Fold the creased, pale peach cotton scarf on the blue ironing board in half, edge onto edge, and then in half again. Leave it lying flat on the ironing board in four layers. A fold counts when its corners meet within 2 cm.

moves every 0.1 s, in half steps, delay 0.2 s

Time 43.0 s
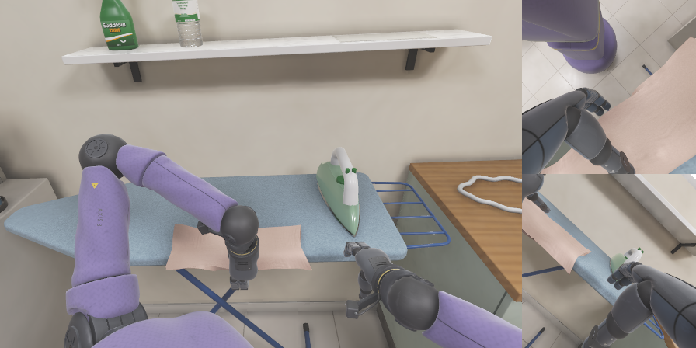C531 R548630357498593538496462592083t517489604i526592606m507592606e592588258 L484638378500559581500419559083t517511604i526408607m507408607e423566377

hold
hold
hold
L498492504t500491502i500505500m500505500
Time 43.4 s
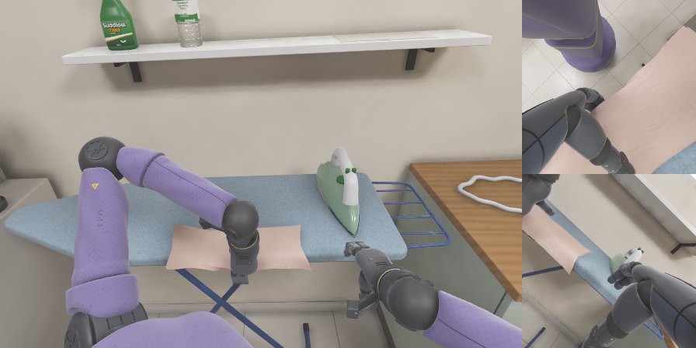C531 R548630357498593538496462592083t517489604i526592606m507592606e592588258 L484638380500559581500419559083t517511604i526408607m507408607e422566377

L499486506
L500478504t500492501i500505500m500505500
L500472496t500495500i500505500m500505500
L499470488t500496500i500505500m500505500
L499472484t500496500i500501500m500501500
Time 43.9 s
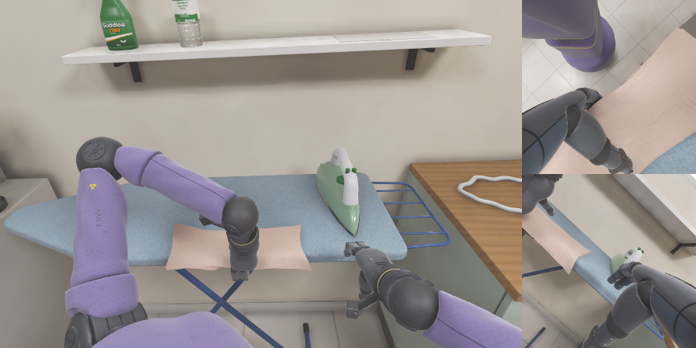C531 R548630357498593538496462592083t517489604i526592606m507592606e592588258 L484635381500559581500419559074t517502606i526413607m507413607e420566376

L499478484t500496500i500498500m500499500
L500486487t500496500
L500494491t500496500
L498498495t500496500
